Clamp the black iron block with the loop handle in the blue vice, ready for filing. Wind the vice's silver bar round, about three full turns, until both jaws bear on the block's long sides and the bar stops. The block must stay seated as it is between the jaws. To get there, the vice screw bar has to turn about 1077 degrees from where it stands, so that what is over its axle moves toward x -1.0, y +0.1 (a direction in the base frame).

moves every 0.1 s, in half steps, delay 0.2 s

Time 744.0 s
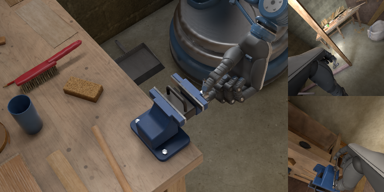C554 R510721405420507440512599496045t497523674i537618679m509562605r486557593l470555585e501680531 L624681503500600500436500577136t521516675i530352677m506351678r482350673l460353646e615683617

Rt535474500
R494500499468502479500t534474501
Rt528474501
Rt527474501
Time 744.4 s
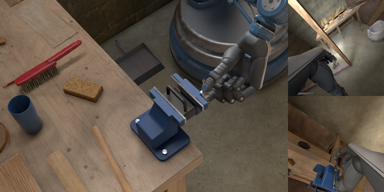C554 R510721405420508440514599495045t496524672i536618679m509562605r486557593l470555585e500680531 L624681503500600500436500577136t521516675i530352677m506351678r482350673l460353646e615683617

R496502496468500481500
Rt528474501
R496500496t528475501
R496500496468502481500
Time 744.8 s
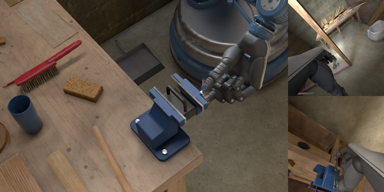C554 R510721405420508440515599493045t495523672i535618679m509562605r486557593l470555585e500680532 L624681503500600500436500577136t521516675i530352677m506351678r482350673l460353646e615683617

hold
Rt523476500
R496500496468500481500t524475501
Rt524475501
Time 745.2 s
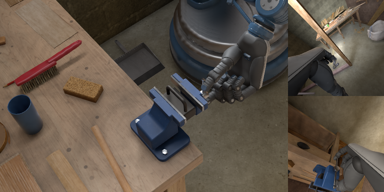C554 R510721405420508440515599492045t495523672i535618679m509562605r486557593l470555585e500680532 L624681503500600500436500577136t521516675i530352677m506351678r482350673l460353646e615683617

R496500496468502481500t527476501
Rt527475501
Rt528475501
R496500496468500481500t524476501
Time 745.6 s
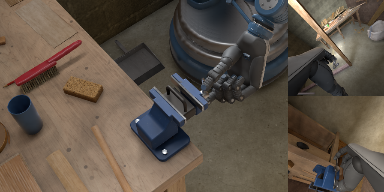C554 R510721405420508440516598491045t495523672i535618679m509562605r486557593l470555585e500680533 L624681503500600500436500577136t521516675i530352677m506351678r482350673l460353646e615683617

Rt528475501
Rt527475501i464536487
R496500496468502481500t524476501
hold
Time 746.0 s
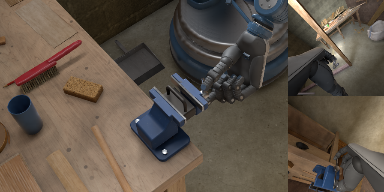C554 R510721405421508440517598490045t495523672i535618679m509562605r486557593l470555585e499680533 L624681503500600500436500577136t521516675i530352677m506351678r482350673l460353646e615683617

Rt527475501
R496500496468500481500t528475501
Rt523476501
R496500496468502481500t527475501
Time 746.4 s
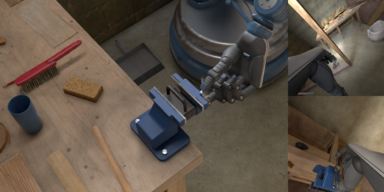C554 R510721405420508440517598489046t495523672i534618679m509562605r486557593l470555585e499680534 L624681503500600500436500577136t521516675i530352677m506351678r482350673l460353646e615683617

hold
R496500496470502481500t523476501
R496500496468500479500t524476501i464536487
Rt527475501
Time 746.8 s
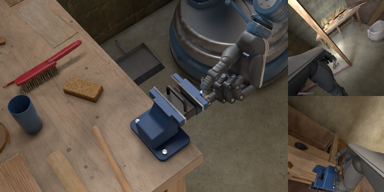C554 R510722405420507440518598488046t495523672i534618679m509562605r486557593l470555585e499680534 L624681503500600500436500577136t521516675i530352677m506351678r482350673l460353646e615683617

Rt528475501
R496500496470502481500t524476501
Rt527475501
R496500496468502479500
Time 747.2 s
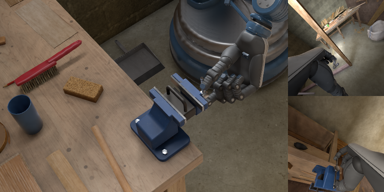C554 R510722405421507439519597487046t495523672i534618679m509562605r486557593l470555585e498680535 L624681503500600500436500577136t521516675i530352677m506351678r482350673l460353646e615683617

Rt523476501
Rt524476501
Rt527476501
Rt528475501
R496500496468500479500t524476501
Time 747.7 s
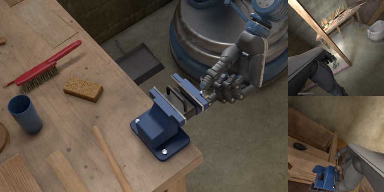C554 R510722405421507440520597485046t495523672i534618679m509562605r486557593l470555585e498681535 L624681503500600500436500577136t521516675i530352677m506351678r482350673l460353646e615683617

Rt528475501
Rt528476501
Rt524476501
R497498494470502479500
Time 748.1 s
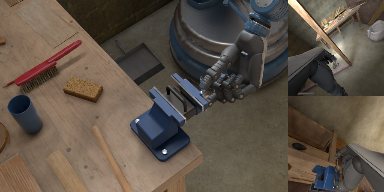C554 R510722405421507439521597484046t495523672i533618679m509562605r486557593l470555585e498681536 L624681503500600500436500577136t521516675i530352677m506351678r482350673l460353646e615683617

R497498494468502479500t527476501
Rt528475501
Rt524476501
Rt528475501
R496498496470502479500t527476501
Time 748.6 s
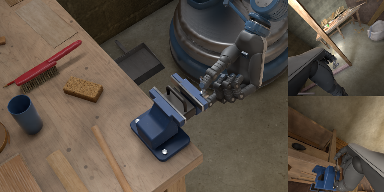C554 R510722405421507439522596483046t495523672i533619679m509562605r486557593l470555585e498681536 L624681503500600500436500577136t521516675i530352677m506351678r482350673l460353646e615683617

Rt523476501
Rt524476501
Rt527476501
R497500494470500481500t528475501
Rt524476501
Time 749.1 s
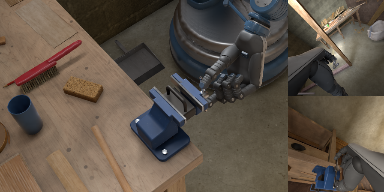C554 R510722405421507439522596482046t495523672i533619679m509562605r486557593l470555585e498681537 L624681503500600500436500577136t521516675i530352677m506351678r482350673l460353646e615683617

Rt527476501
R497498494472502481500
Rt523476501
R495498494470502479500t524476501
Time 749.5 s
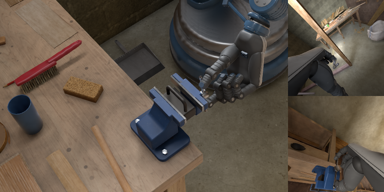C554 R510722405421507439523596481047t495522672i533619679m509562605r486557593l470555585e497681537 L624681503500600500436500577136t521516675i530352677m506351678r482350673l460353646e615683617

Rt527476501
R496498496470500479500t524476501
Rt527476501
R496498496470502479500t528476501
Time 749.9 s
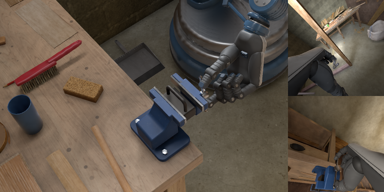C554 R510722405421507439523595480047t496523672i532619679m509562605r486557593l470555585e497681537 L624681503500600500436500577136t521516675i530352677m506351678r482350673l460353646e615683617

R496498496470502479500t523476501
R496498496470502479500t527476501
R496498496467500477500t528475501
Rt523476501
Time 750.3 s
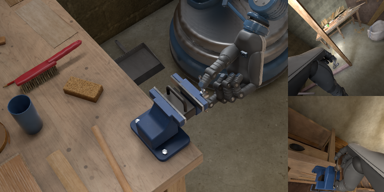C554 R510722405421507439524595479046t496523672i532619679m509562605r486557593l470555585e497681538 L624681503500600500436500577136t521516675i530352677m506351678r482350673l460353646e615683617

R496496496t527476501
R496496496467502477500t528475501
Rt523476501
R496496496467502477500t527475501
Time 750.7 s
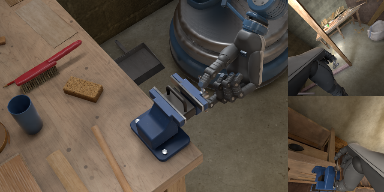C554 R510722405421507439525594478046t496523672i532619679m509562605r486557593l470555585e496681538 L624681503500600500436500577136t521516675i530352677m506351678r482350673l460353646e615683617

hold
R494496497467502477500t523476501
Rt524475501
R494496499467500477500t527475501
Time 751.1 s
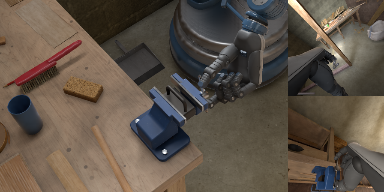C554 R510722405421507439526594477046t495523672i533620679m509562605r486557593l470555585e496681539 L624681503500600500436500577136t521516675i530352677m506351678r482350673l460353646e615683617

R494496499467500477500t528475501
R494496499467502477500t524475501
R496496498467502477500t527475501
R496496496467502477500
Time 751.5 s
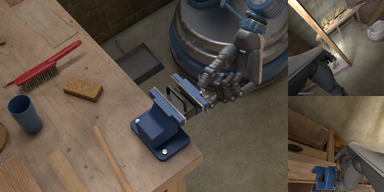C554 R510722405422506438527593475046t495524672i532620679m509562605r486557593l470555585e496681540 L624681503500600501436500577136t521516675i530352677m506351678r482350673l460353646e615683617

R494496499467502477500t523475501
R494496499467502477500t524475501
R494496499467502477500t527475501
Rt528474501i466534488
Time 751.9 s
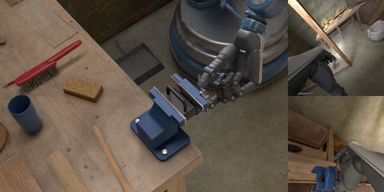C554 R510722405421506439528592474046t495524672i532620679m509562605r486557593l470555585e496681540 L624681503500600500436500577136t521516675i530352677m506351678r482350673l460353646e615683617

R494498499467500477500t524475501
Rt527474502
R494498499467502477500t527475501
Rt523475501
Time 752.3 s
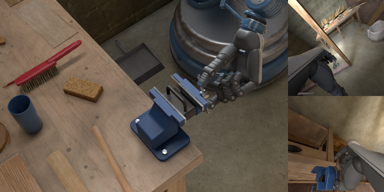C554 R510722405422506438529592473046t496524672i533621679m509562605r486557593l470555585e495681541 L624681503500600501436500577136t521516675i530352677m506351678r482350673l460353646e615683617

R496498496467502477500t524474501
Rt524475501
hold
R494498497467502477500t528474501
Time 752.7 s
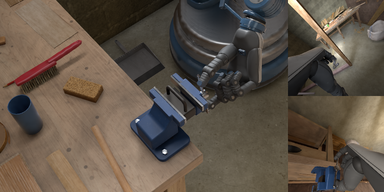C554 R510722405421506438530591471045t495525671i533621679m509562605r486557593l470555585e495681541 L624681503500600500436500577136t521516675i530352677m506351678r482350673l460353646e615683617

hold
hold
R494498499467502477500
Rt524475501
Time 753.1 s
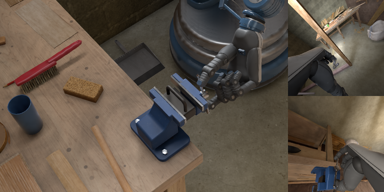C554 R510722405421506438531590470045t495525671i533621679m509562605r486557593l470555585e495681542 L624681503500600500436500577136t521516675i530352677m506351678r482350673l460353646e615683617

hold
R496498496467502477500
Rt528474502
Rt528475501
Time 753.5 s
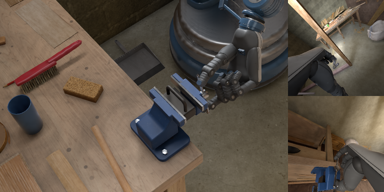C554 R510722405422506438531590469045t495525671i532621679m509562605r486557593l470555585e495681542 L624681503500600501436500577136t521516675i530352677m506351678r482350673l460353646e615683617

R494498497467500477500
Rt528474501
R494498499467502477500t524475502
hold
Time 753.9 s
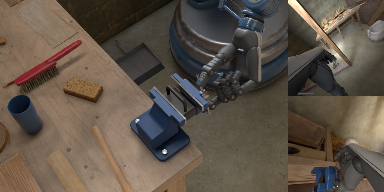C554 R510722405422506438532589468045t495525671i533621679m509562605r486557593l470555585e495681543 L624681503500600500436500577136t521516675i530352677m506351678r482350673l460353646e615683617

Rt528475502
R494496497469502477500
Rt528474502
R494496497469502477500
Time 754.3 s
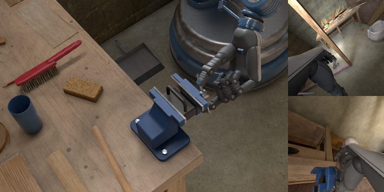C554 R510722405422506438533588467046t495524671i532621679m509562605r486557593l470555585e494681543 L624681503500600501436500577136t521516675i530352677m506351678r482350673l460353646e615683617

R494498497469500477500
R494496497469500477500
R494496497469500477500
R494496497469502477500
